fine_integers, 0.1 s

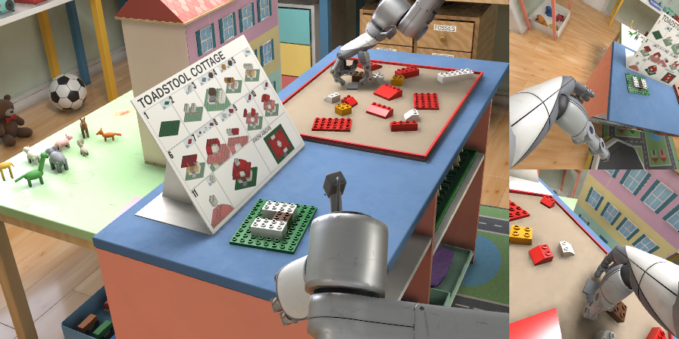R 366 -763 22, 1 5 -100, 97 -24 0, 23, tips 15 23 122, 17 78 123, 7 47 80, -11 43 72. L 603 298 176, -53 -63 -57, -83 25 50, 104, tips 9 10 133, 25 -112 135, 6 -113 135, -11 -113 131. Base. Camera 719 974 716, -3 -88 -48, -100 7 -7
36591,-76323,2215,-24479,-19121,-648,2262,1522,2346,12230,1703,7769,12331,709,4687,7962,-1063,4329,7195,60347,29799,17593,15047,-15784,1181,10370,876,994,13308,2490,-11245,13485,650,-11257,13531,-1136,-11314,13132,0,0,0

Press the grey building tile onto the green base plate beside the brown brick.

36478,-76292,1313,-24514,-19126,-586,2230,1464,2282,12215,1693,7848,12352,709,4687,7972,-1063,4259,7141,60320,29847,17596,15036,-15780,1183,10370,877,991,13309,2492,-11246,13485,650,-11256,13531,-1137,-11314,13133,-10,-4,3
